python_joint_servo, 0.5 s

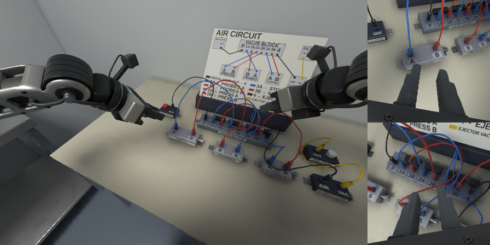R joints 108 77 -101 136 -112 67 53, 429 -249 228, 62 12 -78, 19 -98 0, 24. L joints 84 56 -80 130 -108 56 26, 421 79 214, 43 -53 -73, -79 -62 -1, 24. Torso joints 450. Base. Head 0 45. Camera 121 0 476, 71 0 -71, 0 -100 0
right.servo_j([1.892, 1.344, -1.759, 2.366, -1.960, 1.163, 0.925])
right.gripper.move(0.024)
left.servo_j([1.459, 0.981, -1.399, 2.269, -1.886, 0.981, 0.457])
left.gripper.move(0.024)
torso.move(0.450)
base.move(0.000, 0.000, 0.000)
head.move(0.001, 0.786)

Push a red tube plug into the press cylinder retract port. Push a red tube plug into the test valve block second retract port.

right.servo_j([1.963, 1.530, -1.650, 2.367, -1.580, 1.061, 0.356])
left.servo_j([1.548, 1.417, -1.256, 2.356, -1.535, 1.024, 0.235])
torso.move(0.452)
